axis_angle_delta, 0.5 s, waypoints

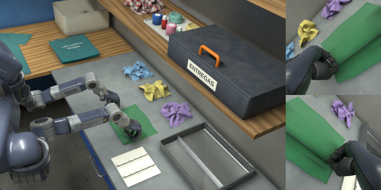R 559 80 25, -6 -1 -100, 99 10 -6, 0, tips 14 48 121, 24 52 125, 3 55 126, -12 48 122, -28 51 109. L 548 300 26, -7 1 -100, -100 5 7, 0, tips 16 -47 123, 21 -59 125, 3 -48 125, -13 -50 122, -27 -52 109. Base. Camera 99 -885 1126, 37 69 -62, 89 -44 4

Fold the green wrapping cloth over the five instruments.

right position: 0.7 0.1 0.0; rotation: 0.04 -1.00 -0.01 2.1; gripper: 3.0; thumb: 0.1 -2.4 0.3; index: -0.4 1.7 0.1; middle: 0.2 1.3 -0.1; ring: 0.0 1.9 -0.1; little: 0.0 1.9 0.0
left position: 0.9 0.0 0.0; rotation: 0.06 -1.00 0.02 1.9; gripper: 2.8; thumb: -0.2 2.1 0.0; index: 0.0 -0.9 0.1; middle: 0.1 -2.0 0.0; ring: 0.0 -1.9 0.0; little: 0.0 -1.8 -0.1
